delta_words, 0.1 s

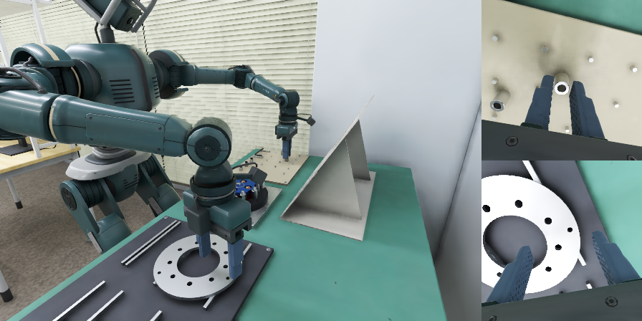R -46 310 352, 0 100 0, 74 0 -68, 65. L 169 334 945, 0 100 0, -47 0 -88, 20. Base. Camera 363, -1 35 94, 100 3 0

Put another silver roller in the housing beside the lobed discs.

L right 0 close 12 B500500500
